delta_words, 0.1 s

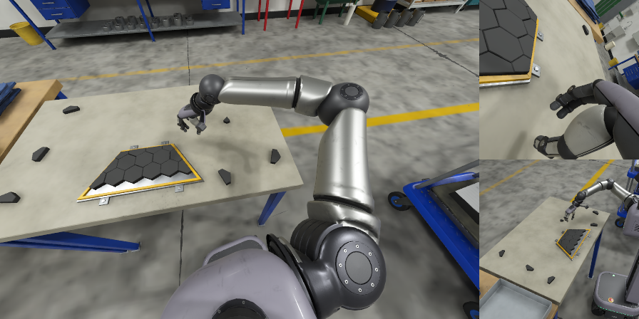R -167 420 385, -3 100 1, -94 -3 34, 35, tips 13 16 105, 20 64 106, 5 63 105, -8 33 56. Base. Head -21 58. Camera 473, 0 85 53, 100 0 0

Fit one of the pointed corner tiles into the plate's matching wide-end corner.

R right 5 down 10 away 65 tipnear 1 ccw 16 tipright 2 close 5t500503500i500497500m500498499r500500500 E500500
